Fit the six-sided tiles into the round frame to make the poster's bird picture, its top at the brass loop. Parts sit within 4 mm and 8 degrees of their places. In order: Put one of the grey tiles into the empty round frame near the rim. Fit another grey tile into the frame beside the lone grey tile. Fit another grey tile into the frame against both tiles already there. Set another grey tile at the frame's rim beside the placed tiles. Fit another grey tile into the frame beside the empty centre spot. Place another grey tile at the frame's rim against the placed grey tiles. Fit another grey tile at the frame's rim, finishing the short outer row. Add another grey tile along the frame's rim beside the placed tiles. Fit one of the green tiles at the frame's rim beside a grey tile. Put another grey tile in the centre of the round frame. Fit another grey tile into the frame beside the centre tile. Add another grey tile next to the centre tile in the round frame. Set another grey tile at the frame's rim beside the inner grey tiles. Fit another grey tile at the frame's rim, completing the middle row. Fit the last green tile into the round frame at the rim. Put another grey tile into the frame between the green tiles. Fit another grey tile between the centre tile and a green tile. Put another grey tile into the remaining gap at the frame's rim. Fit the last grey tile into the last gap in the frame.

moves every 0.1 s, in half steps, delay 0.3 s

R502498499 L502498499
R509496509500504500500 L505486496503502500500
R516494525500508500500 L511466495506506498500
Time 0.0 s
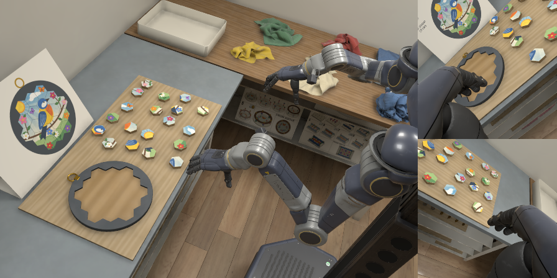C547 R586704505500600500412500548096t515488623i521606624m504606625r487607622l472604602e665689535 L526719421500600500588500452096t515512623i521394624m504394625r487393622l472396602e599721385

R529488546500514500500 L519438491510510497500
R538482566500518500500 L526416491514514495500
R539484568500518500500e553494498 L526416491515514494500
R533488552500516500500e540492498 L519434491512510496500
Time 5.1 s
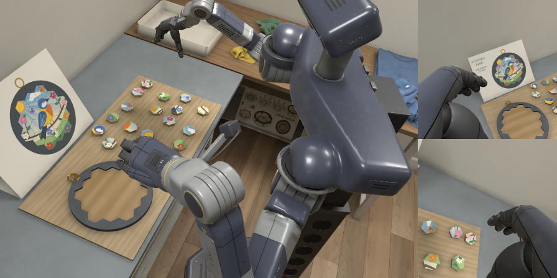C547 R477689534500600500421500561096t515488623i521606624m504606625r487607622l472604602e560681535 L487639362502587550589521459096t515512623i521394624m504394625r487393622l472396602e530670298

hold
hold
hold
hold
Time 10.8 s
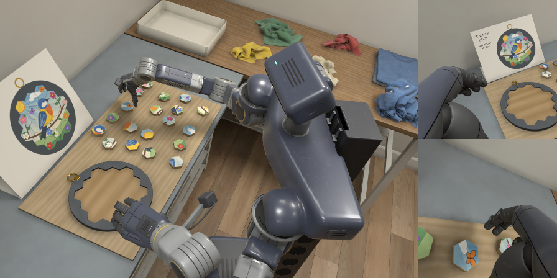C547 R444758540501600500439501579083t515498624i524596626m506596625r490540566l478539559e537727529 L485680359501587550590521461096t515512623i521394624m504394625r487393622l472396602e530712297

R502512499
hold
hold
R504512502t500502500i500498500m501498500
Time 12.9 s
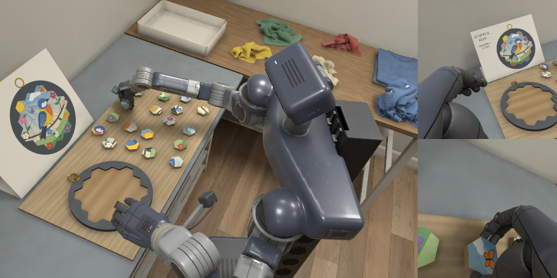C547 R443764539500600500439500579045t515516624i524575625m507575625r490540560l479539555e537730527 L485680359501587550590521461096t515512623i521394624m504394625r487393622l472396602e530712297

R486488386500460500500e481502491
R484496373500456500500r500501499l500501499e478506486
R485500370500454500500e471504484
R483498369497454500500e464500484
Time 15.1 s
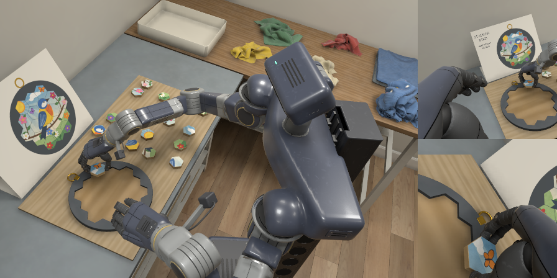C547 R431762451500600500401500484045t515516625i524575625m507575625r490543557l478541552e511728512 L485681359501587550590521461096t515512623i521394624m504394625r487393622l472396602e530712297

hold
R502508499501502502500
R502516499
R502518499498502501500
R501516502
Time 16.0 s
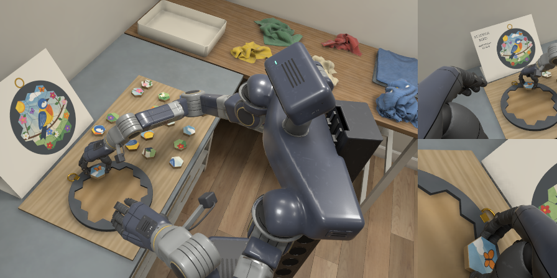C547 R431767451499600500401499486045t515516625i524575625m507575625r490543557l478541552e512730511 L485680359501587550590521461096t515512623i521394624m504394625r487393622l472396602e530712297

hold
Rt502507499
Rt501506499
R503498500t500502500i500499500m500499500
R503496500t499499500i500501500m500501500
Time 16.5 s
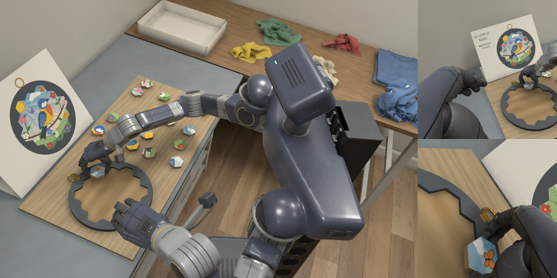C547 R431767451499600500401499486045t515516625i524575625m507575625r490543557l478541552e512730511 L485681359501587550590521461096t515512623i521394624m504394625r487393622l472396602e530712297

Rt499498500i500502500m500503500
R501494502t500497500i500504500m500504500
R503484500t500496500i500505500m500505500
R504472502500502500500t500489500i500512500m500512500r500500503l500499503
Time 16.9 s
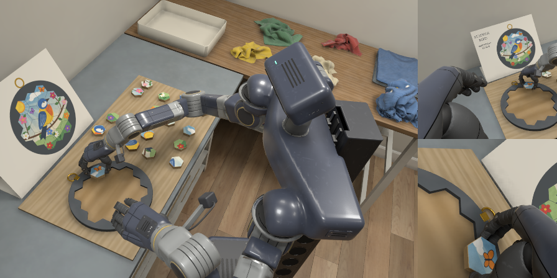C547 R431767451499600500401499486047t515514625i524576625m507576626r490543557l478541552e512730511 L485681359501587550590521461096t515512623i521394624m504394625r487393622l472396602e530712297

R514468509500510500500t500486500i500516500m500516500r500500504e496486508
R528470522500520500500r500498506
R552478541500538500500r499500503l501498503
R574484557500554500500r499500502l501498503
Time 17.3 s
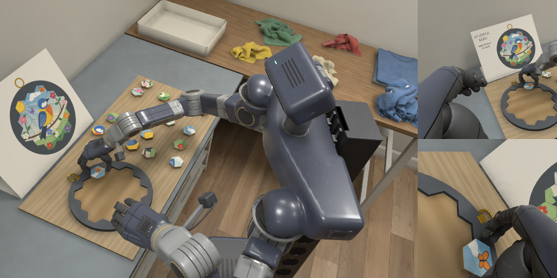C547 R431763452500600500401499488063t515507625i524585626m507586626r490543559l478540553e511728512 L485681359501587550590521461096t515512623i521394624m504394625r487393622l472396602e530712297

R589492571500566500500r500500502e545528514
R597498578502574499500l500500502e547530510
R600500580500578497500e548532505
R598500577500576497500r500499501e547530500
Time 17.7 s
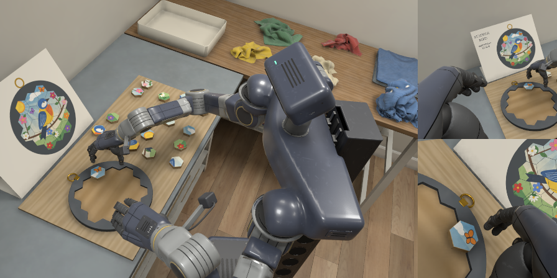C547 R444758462499600500402499520082t515498624i524595625m507595626r490542563l479538557e520733516 L485681359501587550590521461096t515512623i521394624m504394625r487393622l472396602e530712297

R582500564500562497500r500499501l500501501e538526497
R563500548500548497500e516482528
R555502542500540497500r500499501e493414569
R560500548502544499500e488370585
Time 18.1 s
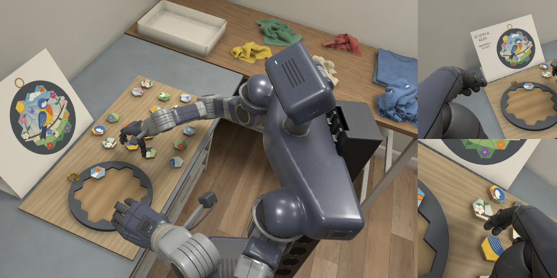C547 R464758478499600500427499569082t515498624i524595625m507595626r490541565l478538559e530740516 L485680359501587550590521461096t515512623i521394624m504394625r487393622l472396602e530712297

R579500564500560497500e499356577
R595500577500572497500e520368562
R603502583500576497500e544394547
R600506580500576497500e558422535
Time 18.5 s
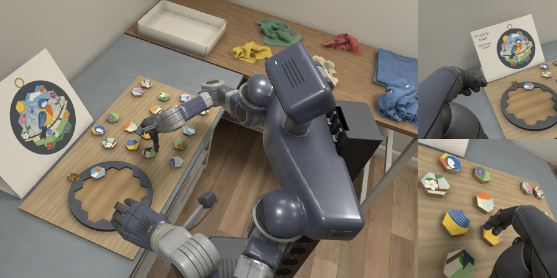C547 R477758488499600500455499589082t515498624i524595625m507595626r490540566l478539559e530716532 L485681359501587550590521461096t515512623i521394624m504394625r487393622l472396602e530712297

R592510572498570497500e562432524
R579516561499560498500e561440520
R560520545500546497500e540452511
R540518531500530497500e522472504
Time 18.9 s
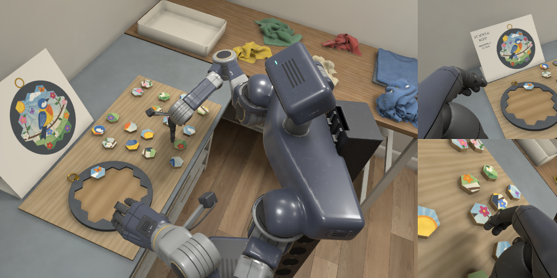C547 R498759505499600501509500600082t515498624i524595625m507595626r490540566l478539559e543697540 L486680359501587550590521461096t515512623i521394624m504394625r487393622l472396602e530712297

R518510514499514498500e511488502
R505502504500504500500
hold
hold
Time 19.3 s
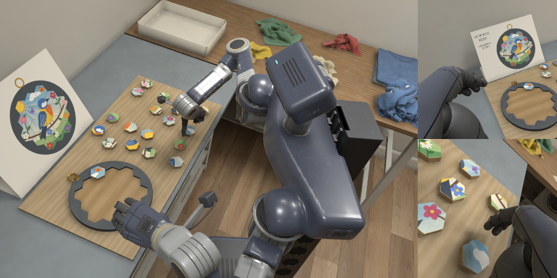C547 R510763514500600500538500592082t515498624i524595625m507595626r490540566l478539559e550691542 L485681359501587550590521461096t515512623i521394624m504394625r487393622l472396602e530712297

R502512499t500505500i499494500m500494500
R502526499500498500500t500512500i499488500m500488500
R502528499i500488500m500488500
R500522500t500511500i500489500m500488500
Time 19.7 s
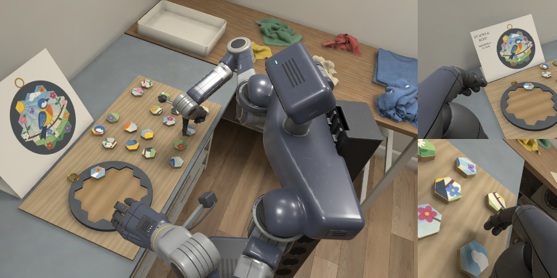C547 R510763514500600500539500592082t515498624i524595625m507595626r490540566l478539559e549691542 L485680359501587550590521461096t515512623i521394624m504394625r487393622l472396602e530712297

R501514502t500510500i500488500m500488500
R503508500t500510500i500495500m500495500
Rt500508500i500495500m500495500
Rt500501499i500499499m500498499
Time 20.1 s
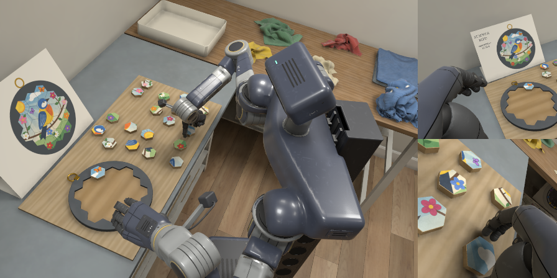C547 R510769514500600500538500592054t515511625i524580626m507580626r490540566l478539559e548694541 L485680359501587550590521461096t515512623i521394624m504394625r487393622l472396602e530712297

Rt500503499i500496499m499495498r500500497l501500498
hold
R500496500t500507500i500495500m500496500r500500497l501501497
R502490499r500500497
R503478500t500508499r500500497l500500498
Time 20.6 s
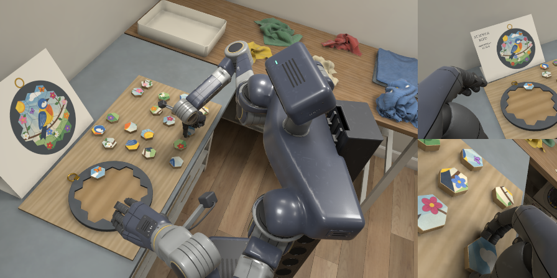C547 R510770514500600500538500592045t515515624i524575625m506575625r490540565l479539558e549694541 L485680359501587550590521461096t515512623i521394624m504394625r487393622l472396602e530712297

R500466500500498500500r500500497l500500498e498472501
R490460490500492500500e482458499
R477460475500482500500t501507499r500501498l500501498e462454495
R454468457500466500500e437466489
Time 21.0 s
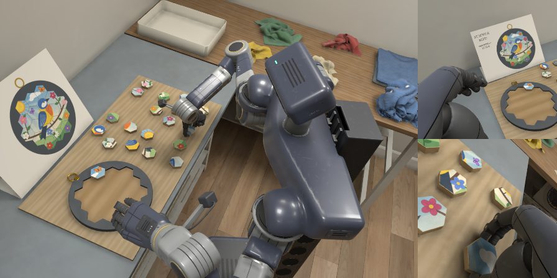C547 R510767515500600500538500592044t515515624i524574625m507575626r490540561l479540556e549691542 L485680359501587550590521461096t515512623i521394624m504394625r487393622l472396602e530712297

R435480441500452500500e415480478
R420490427500440500500r500501499l500501499e404490471
R412496420500434500500e407498464
R412500416498434501500e415498458
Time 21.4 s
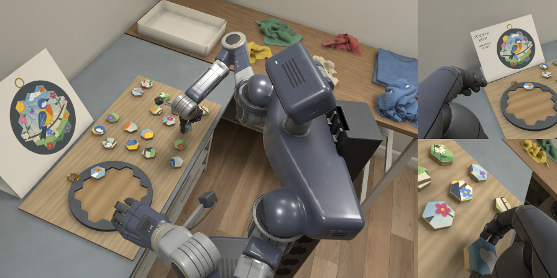C547 R502759507500600500519500598044t515515624i524574626m507575626r490541559l479541553e536684539 L485680359501587550590521461096t515512623i521394624m504394625r487393622l472396602e530712297

R411498419498434501500m500496499r499501499e428490459
R411498419498432501500e439490460
R411500419498432501500e449496463
R411500419498432501500e457508465
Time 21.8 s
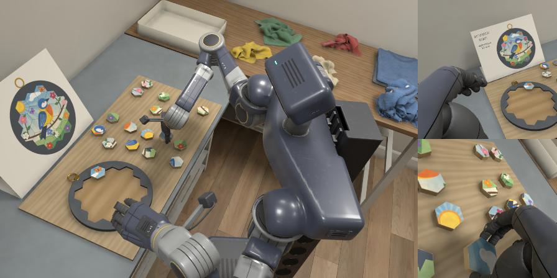C547 R483759490501600500471500596044t515515624i524574626m507575626r490541558l478542553e517683530 L485681359501587550590521461096t515512623i521394624m504394625r487393622l472396602e530712297

R408498418500432503500e463506470
R408498418500434503500e465502469
R410498420498434501500e468500466
R410500420498432501500e472504471
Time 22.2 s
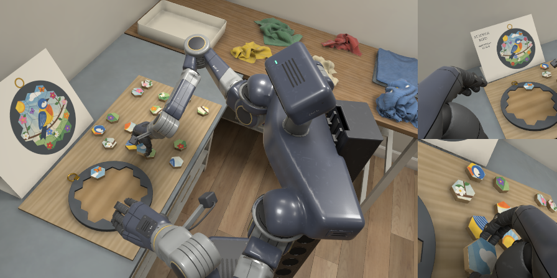C547 R463759472501600500427501569044t515515624i524574626m507574626r490542558l478542553e506683522 L485681359501587550590521461096t515512623i521394624m504394625r487393622l472396602e530712297

R411502422498434501500e470506465
R417506430498438501500e471512467
R427512437498446501500e472520466
R444514454498460504500e479516471
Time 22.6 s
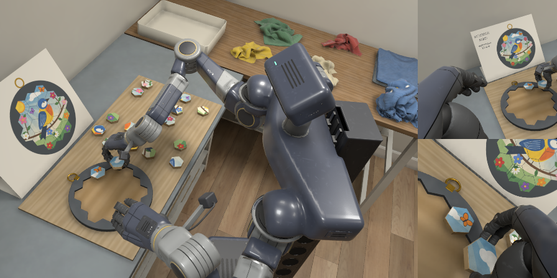C547 R442758453501600501403501525044t515515624i524574626m507574626r490542558l478542553e499683514 L485680359501587550590521461096t515512623i521394624m504394625r487393622l472396602e530712297

R463516470497472502500e487522482
R482508489498486501500e494512492
hold
hold
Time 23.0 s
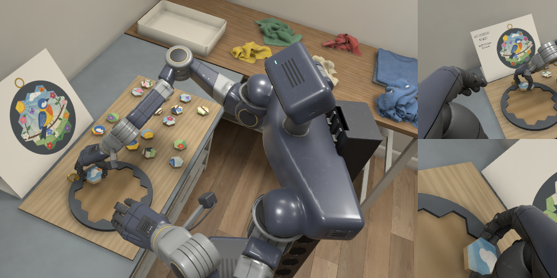C547 R428761440500600501401500488044t515515624i524574626m507574626r490542558l478542553e494686507 L485681358501587550590521461096t515512623i521394624m504394625r487393622l472396602e530712297

hold
hold
hold
hold
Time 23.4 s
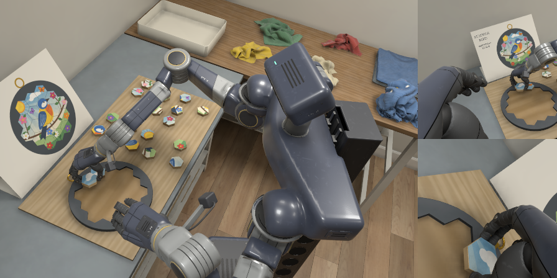C547 R426762439500600500401500485044t515515624i524574626m507574626r490542558l478542553e494687507 L485680359501587550590521461096t515512623i521394624m504394625r487393622l472396602e530712297

hold
R503500500
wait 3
R498502501
R497504502501502502500
R498508501
R503510500
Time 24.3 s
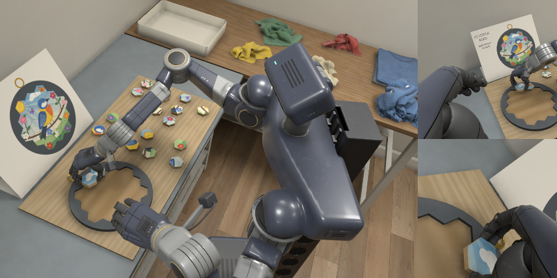C547 R426763439500600500401500485044t515515624i524574626m507574626r490542558l478542553e494687507 L485681359501587550590521461096t515512623i521394624m504394625r487393622l472396602e530712297

R504508502t502508500
R507506502
R505508504
R502508503
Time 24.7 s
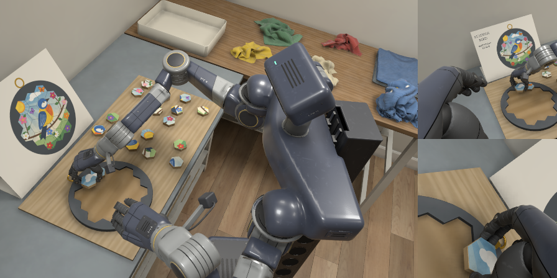C547 R426765439499600501401500486044t516515624i524574626m507574626r490542558l478542553e493688507 L485681359501587550590521461096t515512623i521394624m504394625r487393622l472396602e530712297

R500506503
R498504501t500507499i499496499
hold
hold
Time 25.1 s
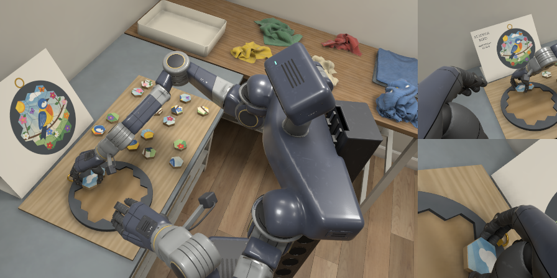C547 R426767440499600501401500486044t517515625i524574626m507574626r490542558l478542553e493690507 L485681359501587550590521461096t515512623i521394624m504394625r487393622l472396602e530712297

hold
Rt500504500i500498500m500499500
R503496500t500500501i501500500m500499500
Rt500498500i500501500m500502500
R501494502t500497500i500503500m500503500
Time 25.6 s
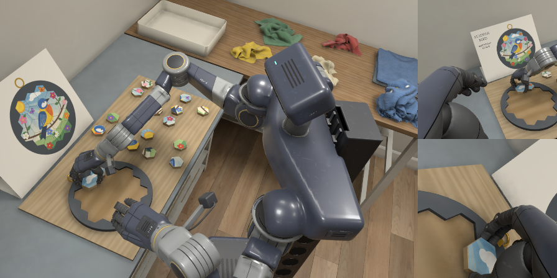C547 R426767440499600501401500486045t516514625i524574625m507574626r490542558l478542553e493690507 L485681359501587550590521461096t515512623i521394624m504394625r487393622l472396602e530712297

R501484502t500497499i499504500m500504500
R502472503t500495500i500508500m500508500r500500502l500500501
R502468516500504500500t499499500r500500503l500498504
R499470533500508500500r500499504l500499503e512476516
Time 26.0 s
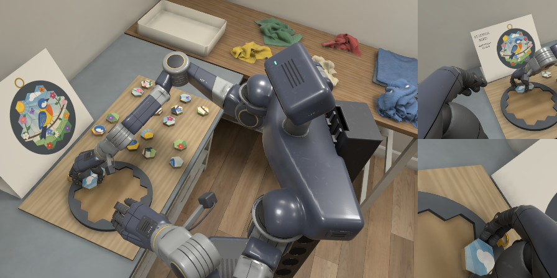C547 R426765440499600501401500486051t516511625i524577625m507577626r490542558l478542553e494689507 L485681359501587550590521461096t515512623i521394624m504394625r487393622l472396602e530712297

R497476557500514500500r500500504l501498504e519480526
R496484580499518498500l501499503e528484534
R495492598499522498500r500500502l501499503e532494541
R495498608500526500500r500500502e535500541
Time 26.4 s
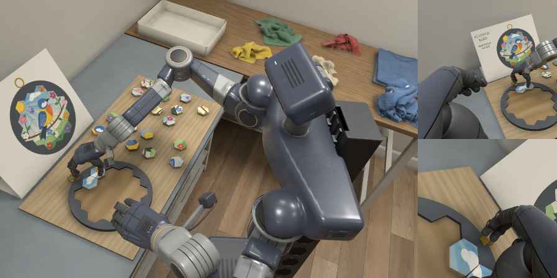C547 R425759447499600501400499492058t515510625i524583625m507583626r490541562l478540556e496685511 L485680358501587550590521461096t515512623i521394624m504394625r487393622l472396602e530712297

R494500611498526501500m499500500e534500537
R494500611500526500500r500500501e534498532
R492498612500526500500r500499501e530500528
R493504609500526500500e528504524
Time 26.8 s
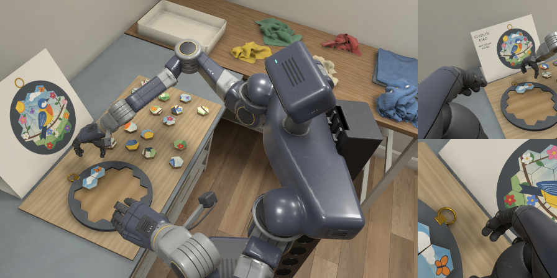C547 R424759469500600500400500510058t515510625i524583625m507583626r490541565l479539559e504684520 L485681359501587550590521461096t515512623i521394624m504394625r487393622l472396602e530712297

R494510601500524500500r500499501e525508521
R495516588500520500500e519514516
R497520567500516500500e508512507
R497518544500512500500
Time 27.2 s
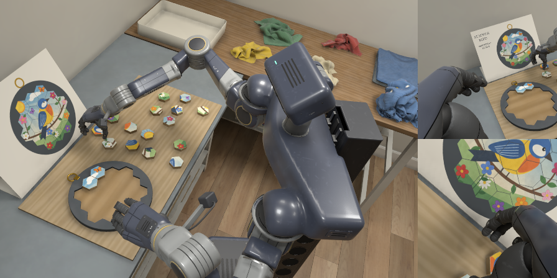C547 R422759493500600500404500529058t515510625i524583625m506583626r490540566l479539559e511684526 L485680359501587550590521461096t515512623i521394624m504394625r487393622l472396602e530712297

R501510522
hold
R503498500
hold
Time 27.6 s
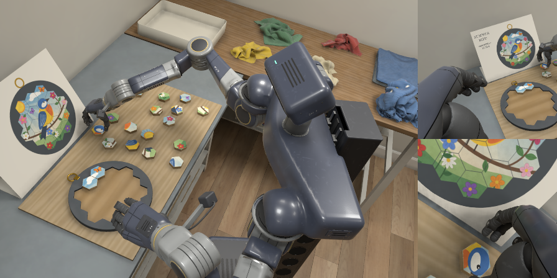C547 R421763503500600499407501537058t515510625i524583625m506583626r490540566l479539559e513686528 L485681359501587550590521461096t515512623i521394624m504394625r487393622l472396602e530712297

hold
hold
R502498499
R500496497
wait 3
R503514500
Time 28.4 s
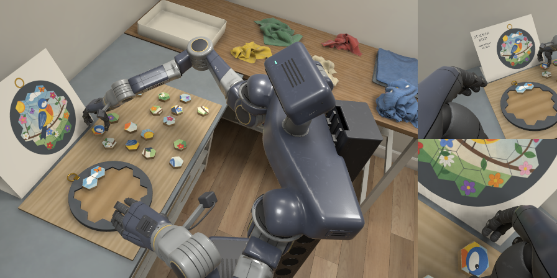C547 R421763503500600500407500537058t515510625i524583625m506583626r490540566l479539559e513686528 L485680359501587550590521461096t515512623i521394624m504394625r487393622l472396602e530712297

R504528502501498502500
R504530502
R504524502
R503514500
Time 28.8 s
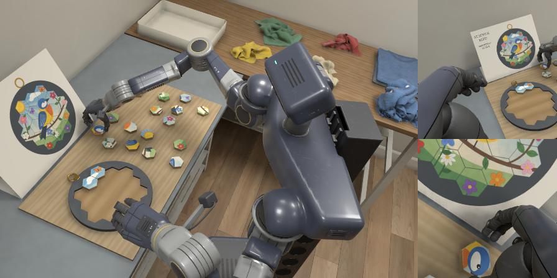C547 R421766503500600500407500536058t515510625i524583625m506583626r490540566l479539559e513688528 L485680359501587550590521461096t515512623i521394624m504394625r487393622l472396602e530712297

R502506499
R502502499
hold
hold
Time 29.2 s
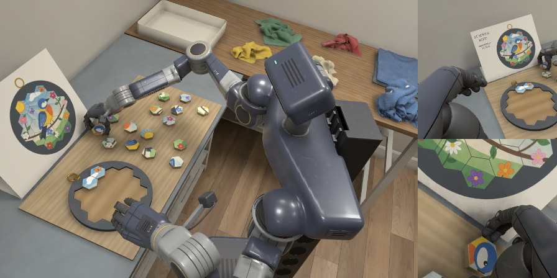C547 R421770504500600500407500536058t515510625i524583625m506583626r490540566l479539559e513690527 L485680359501587550590521461096t515512623i521394624m504394625r487393622l472396602e530712297

Rt500504500i500496500m500495500
Rt500511500i500495500m500490500
Ri500495500m500494500
Rt500504499i500495500m500494499
Rt500498499i500495500m500499499
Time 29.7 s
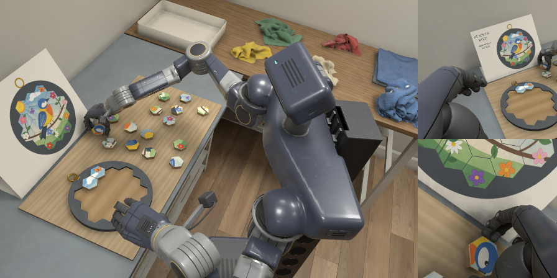C547 R421770504500600500407500536051t515514625i524580625m506579626r490540566l479539559e513691527 L485680359501587550590521461096t515512623i521394624m504394625r487393622l472396602e530712297

Rt500502499i500499500m500498499
Rt500509499m500497499r500500498l500500499
Ri499500500r500500497l501500497
Ri499498500
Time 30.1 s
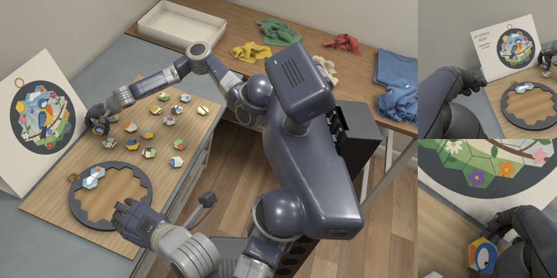C547 R421770504500600500407500536046t515515624i524576625m506576625r490540566l479539559e513691527 L485680359501587550590521461096t515512623i521394624m504394625r487393622l472396602e530712297

R501494502m500496499r500500497l501501497
R500488500i500497499r500500497l500500498
R502476499l500500498
R503466498500498500500r500500497l500500498e500478500
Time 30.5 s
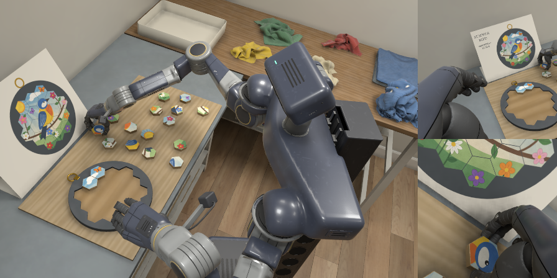C547 R421770504500600500407500536045t515518624i523577626m506577625r490540563l479539556e513690527 L485680359501587550590521461096t515512623i521394624m504394625r487393622l472396602e530712297

R506460488500490500500e504474502
R510460470500478500500e508476504
R519468444500460500500r500501499l500501499e508480504
R525476422500444500500
